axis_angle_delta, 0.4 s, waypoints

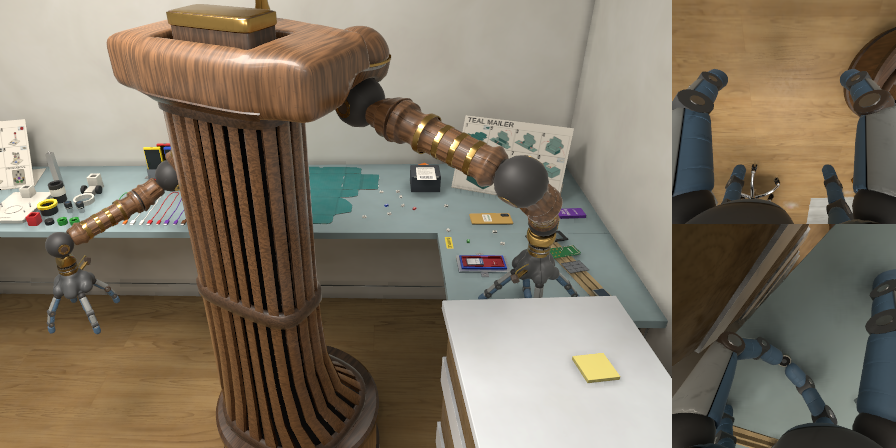R 322 -677 783, 0 0 -100, 87 50 0, 13, tips 0 -16 163, 140 0 162, 0 16 163, -139 0 163. L -334 621 662, 0 0 -100, 96 -27 0, 195, tips 0 110 179, 110 0 179, 0 -110 179, -110 0 179. Base. Camera -1053 -930 1866, 70 48 -52, 54 -84 -4

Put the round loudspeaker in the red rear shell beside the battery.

right position: 0.9 1.0 2.2; rotation: 0.02 -0.01 1.00 2.5; gripper: 0.9; thumb: 0.0 0.1 -0.1; index: -0.4 0.0 0.2; middle: 0.0 -0.2 -0.1; ring: 0.2 0.0 0.2
left position: 0.0 0.0 0.0; rotation: -0.27 0.96 -0.02 0.1
base: 0.0 0.0 0.0
